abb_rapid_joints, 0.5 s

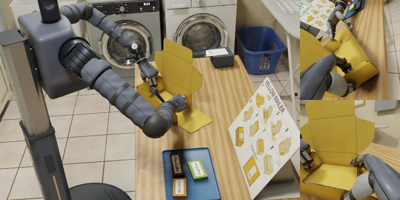R joints 35 52 -78 101 -37 -12 141, 489 -105 65, 13 71 -69, 97 5 23, 96, tips 15 -10 124, 21 103 125, 6 106 125, -13 108 121, -28 103 103. L joints 78 39 -118 87 -56 25 115, 498 117 44, 5 -3 -100, -12 99 -3, 25, tips 16 -30 125, 23 -72 125, 6 -69 124, -10 -43 53, -22 -41 53. Torso joints 759. Base. Camera -311 -1394 1084, 39 74 -55, 86 -51 -7
T_ROB_R: MoveAbsJ [34.6,52.5,-78.1,101.2,-37.4,-11.7,141.1], vmax, fine, tool0;
T_ROB_R: g_MoveTo 96.0;
T_ROB_R: Set_thumb [15.2,-10.4,123.6];
T_ROB_R: Set_index [20.9,103.0,125.1];
T_ROB_R: Set_middle [5.6,105.5,125.2];
T_ROB_R: Set_ring [-12.9,107.5,120.8];
T_ROB_R: Set_little [-27.9,103.3,102.8];
T_ROB_L: MoveAbsJ [78.1,38.9,-117.9,86.9,-56.2,24.9,114.9], vmax, fine, tool0;
T_ROB_L: g_MoveTo 25.4;
T_ROB_L: Set_thumb [16.1,-30.4,125.1];
T_ROB_L: Set_index [23.1,-72.2,124.7];
T_ROB_L: Set_middle [6.4,-69.5,124.2];
T_ROB_L: Set_ring [-9.5,-42.6,53.5];
T_ROB_L: Set_little [-21.6,-41.1,53.4];
Set_torso [758.6];
Set_base [0.0,0.0,0.0];

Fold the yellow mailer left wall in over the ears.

T_ROB_R: MoveAbsJ [36.2,52.0,-79.4,100.3,-36.0,-11.4,140.9], vmax, fine, tool0;
T_ROB_R: Set_thumb [15.3,-9.9,123.6];
T_ROB_R: Set_index [20.9,104.0,125.0];
T_ROB_R: Set_middle [2.1,107.8,124.8];
T_ROB_R: Set_ring [-11.0,106.5,121.6];
T_ROB_R: Set_little [-27.8,102.8,103.0];
T_ROB_L: MoveAbsJ [74.2,38.4,-115.2,82.9,-53.5,27.8,111.1], vmax, fine, tool0;
T_ROB_L: g_MoveTo 10.2;
T_ROB_L: Set_thumb [15.7,-40.9,122.3];
T_ROB_L: Set_index [23.1,-72.3,124.7];
T_ROB_L: Set_middle [6.3,-68.7,124.2];
T_ROB_L: Set_ring [-10.6,-41.7,59.5];
T_ROB_L: Set_little [-20.9,-40.6,54.1];
Set_torso [757.1];
